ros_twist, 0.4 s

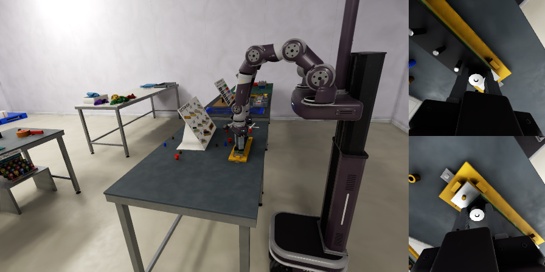R 421 -81 64, 0 0 -100, -81 59 0, 34. L 421 108 63, 0 0 -100, -57 82 0, 34. Base. Camera 244 1209 569, 31 -88 -36, -95 -30 -7

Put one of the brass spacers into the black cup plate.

right_twist: {linear: {x: 0.001, y: -0.013, z: 0.111}, angular: {x: 0.00, y: 0.00, z: 0.00}}
right_gripper: {position: 0.034}
left_twist: {linear: {x: -0.001, y: 0.011, z: 0.106}, angular: {x: 0.00, y: 0.00, z: 0.09}}
left_gripper: {position: 0.034}
cmd_vel: {linear: {x: 0.000, y: 0.000}, angular: {z: 0.000}}
